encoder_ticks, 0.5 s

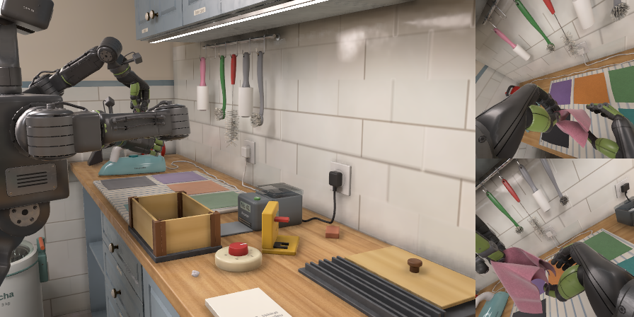R joints 91 -4 -98 104 -163 97 -3, 493 171 196, 63 68 -37, 73 -68 0, 40, tips 15 19 125, 21 74 126, 4 74 125, -12 75 122, -28 78 109. L joints 108 46 -74 107 74 -105 70, 489 213 301, 0 1 -100, -96 -27 0, 0, tips 16 -46 122, 20 -58 126, 4 -55 124, -13 -52 122, -27 -54 109. Torso joints 438. Base. Camera -303 -1184 406, 65 74 -17, 75 -66 -1
3078,2006,934,3230,194,3148,2013,40,15,19,125,21,74,126,4,74,125,-12,75,122,-28,78,109,3277,2570,1210,3262,2885,855,2840,0,16,-46,122,20,-58,126,4,-55,124,-13,-52,122,-27,-54,109,438,0,0,2048

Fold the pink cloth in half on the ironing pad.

3077,1992,936,3194,194,3127,2005,40,15,19,125,21,75,126,4,74,125,-12,76,122,-28,77,109,3279,2568,1211,3260,2887,854,2839,0,18,-66,112,20,-42,119,5,-51,122,-13,-52,122,-27,-54,109,437,0,0,2048
